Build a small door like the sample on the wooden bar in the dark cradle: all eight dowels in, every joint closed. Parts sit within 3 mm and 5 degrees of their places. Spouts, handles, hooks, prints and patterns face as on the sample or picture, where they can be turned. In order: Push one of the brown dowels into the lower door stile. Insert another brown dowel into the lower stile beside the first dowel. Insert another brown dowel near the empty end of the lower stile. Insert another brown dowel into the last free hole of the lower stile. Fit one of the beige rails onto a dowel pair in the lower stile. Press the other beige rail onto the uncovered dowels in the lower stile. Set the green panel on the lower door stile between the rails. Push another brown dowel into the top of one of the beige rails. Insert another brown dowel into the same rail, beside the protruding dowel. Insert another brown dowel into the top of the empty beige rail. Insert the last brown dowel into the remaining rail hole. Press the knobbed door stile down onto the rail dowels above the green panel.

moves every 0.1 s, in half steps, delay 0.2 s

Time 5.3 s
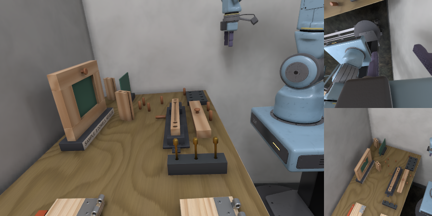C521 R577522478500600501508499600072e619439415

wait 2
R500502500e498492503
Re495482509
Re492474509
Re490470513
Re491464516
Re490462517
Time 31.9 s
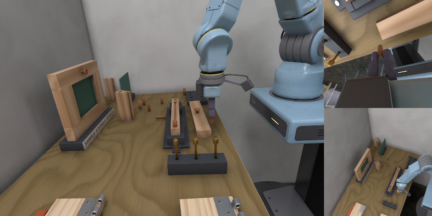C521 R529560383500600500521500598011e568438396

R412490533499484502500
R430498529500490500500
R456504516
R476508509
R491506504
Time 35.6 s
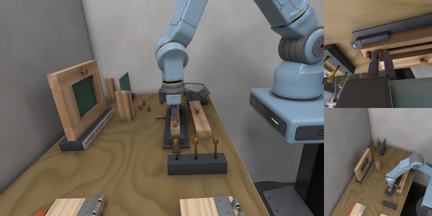C521 R505567390498600500507500600014e551449403

hold
hold
hold
R500490500
R500478500500500500505
R498470503
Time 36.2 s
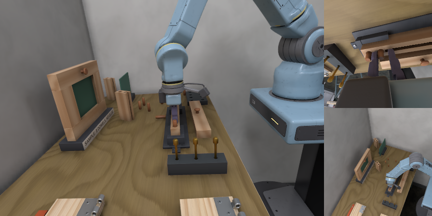C521 R505567391499600500507501600021e550449403

R493470512
R484476537
R475488564
R460498599
R445502637
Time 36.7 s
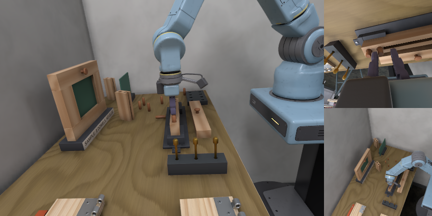C521 R504560392500600498506502600026e554446406

R498502508500500500500 B500500500
hold
hold
hold
hold
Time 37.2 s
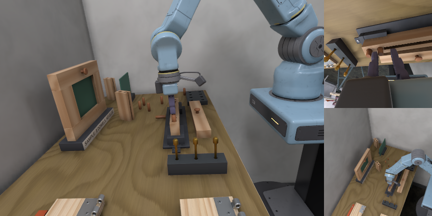C521 R503560392502600493505507600026e552446410

R497500510
R498500508
R497500505
R498502503
R499502502
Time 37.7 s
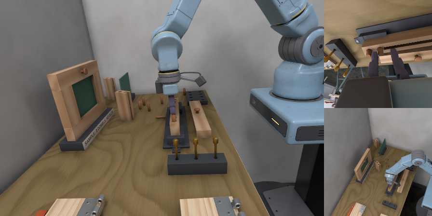C521 R503560392501600495505505600026e553446409

R500504500
R500508500503500502500
R500510500
R502512497506502501500
R502514497506502501500
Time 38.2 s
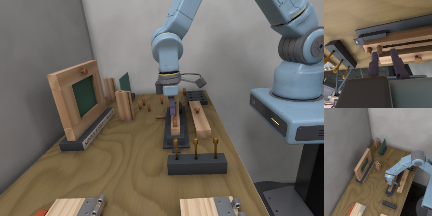C521 R503561392500600497505503600026e553446408

R503514495505502503500
R501510498
R501508498
R500508500
hold
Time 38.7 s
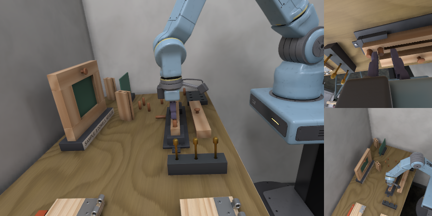C521 R504564391499600500507500600026e552448403

hold
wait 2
R491498500
R480496498
R475492500
R475486507
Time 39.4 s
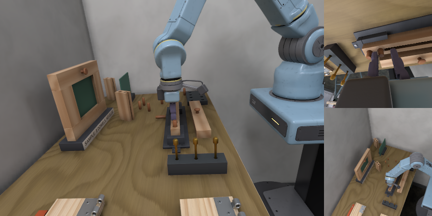C521 R503565391499600500507500600026e551449403

R477484528
R478488554
R473494579
R470498593
R467500603
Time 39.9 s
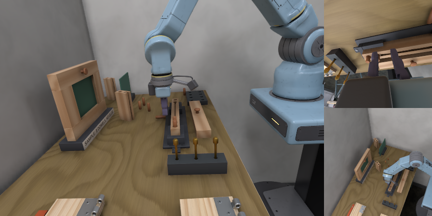C521 R497562397499600500507500600026e550449407

R467502603
R468506604
R467508603
R468508601500502500500
R468510601
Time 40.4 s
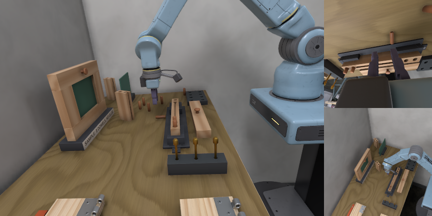C521 R489561421499600500506500600026e545452423

R472512585
R477512570
R485512542
R494510522
R498506508
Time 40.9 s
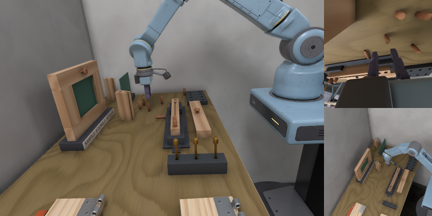C521 R480565448499600500507500600026e540460438

hold
hold
hold
hold
R501510498
R503520499
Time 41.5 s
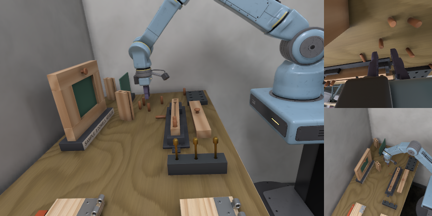C521 R479566451499600501507499600026e540461439

R502534501
R501540503
R501534503
R501520503
R501508503
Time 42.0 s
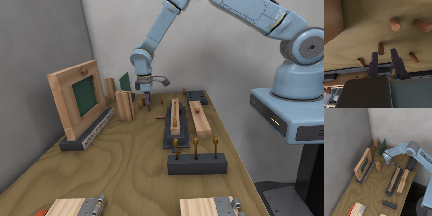C521 R479574452499600501507500600026e537465440

hold
hold
R500500500500500500474
R500500500
hold
hold
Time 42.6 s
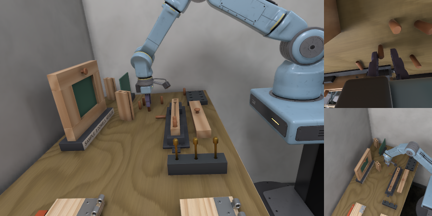C521 R479575452499600501507500600026e536466441

hold
hold
hold
hold
R500490500
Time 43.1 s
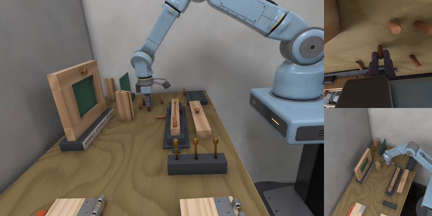C521 R479575452499600501507500600011e536466441

R501478498
R509460496
R522448490
R548444477
R571452464
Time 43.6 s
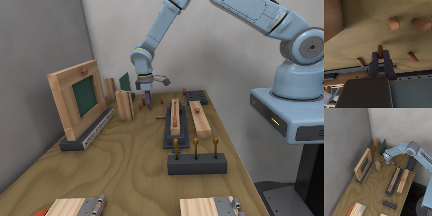C521 R480571452499600501507500600011e538463440

R584462458
R587472455499498497500
R577484461
R564492468
R541500480
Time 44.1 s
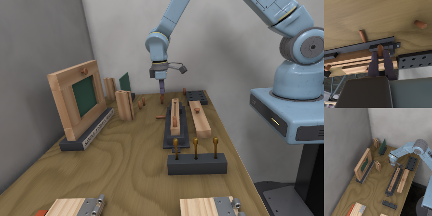C521 R498559443499600500507500600011e552447434

R520506489
R506508497
hold
hold
hold
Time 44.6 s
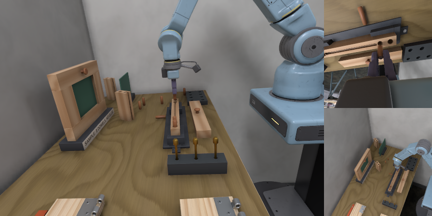C521 R508559438500600500507500600011e557442432

hold
R500508500
R501516503501500503500
R501520503
R500518500
R498520499
R500522500
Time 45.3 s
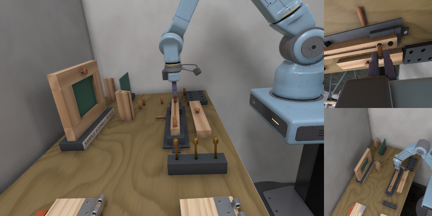C521 R509562438499600500507500600011e555444432

R500528500
R500530500
R500532500
R500528500
R500522500
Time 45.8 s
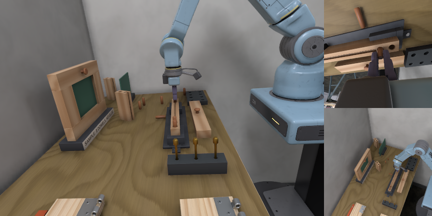C521 R508565438498600501507499600011e552446432

hold
hold
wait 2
R500510500498500499507
R500502500498500499510
hold
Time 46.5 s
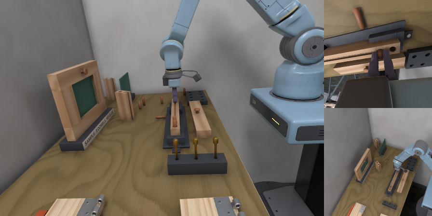C521 R508567438498600501507499600011e551447432

R501498503
hold
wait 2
R501490498
R500480496500500500505
R499468497
